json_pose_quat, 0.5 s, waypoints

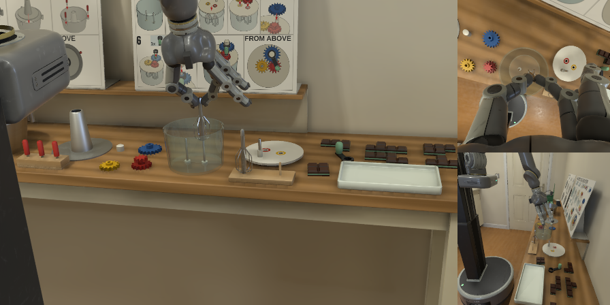R 561 -208 166, 35 -4 -93, 12 -99 9, 1, tips 0 -13 175, 30 103 173, 0 11 177, -30 102 174. Camera -629 -432 523, 92 13 -38, 12 -99 -5
{"arm": {"position": [0.561, -0.208, 0.166], "rotation": [0.034, 0.981, 0.066, 0.177], "gripper": 0.001, "thumb": [0.000, -0.013, 0.175], "index": [0.030, 0.103, 0.173], "middle": [0.000, 0.011, 0.177], "ring": [-0.030, 0.102, 0.174]}}

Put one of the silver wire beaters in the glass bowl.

{"arm": {"position": [0.561, -0.208, 0.126], "rotation": [0.037, 0.981, 0.066, 0.180], "gripper": 0.000, "thumb": [0.000, 0.013, 0.161], "index": [0.030, 0.109, 0.170], "middle": [0.000, -0.029, 0.152], "ring": [-0.030, 0.108, 0.169]}}
